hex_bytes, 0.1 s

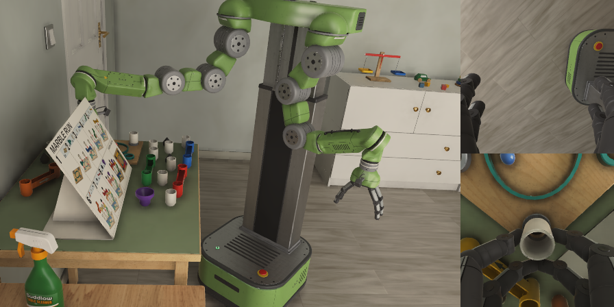R -463 633 1361, 0 100 -1, 75 -1 -66, 26, tips 19 -20 146, 18 21 146, -18 5 140, -18 -5 140. L 517 709 1220, 0 100 0, -80 0 61, 126, tips 18 74 147, 18 -74 147, -18 -74 147, -18 74 147. Base. Camera 688, 4 41 91, 100 -9 0

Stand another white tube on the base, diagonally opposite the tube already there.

80880982D800800800EA1800800800800800800800800800800800800800800800800800800000800800800800800800800800800800800800800800800
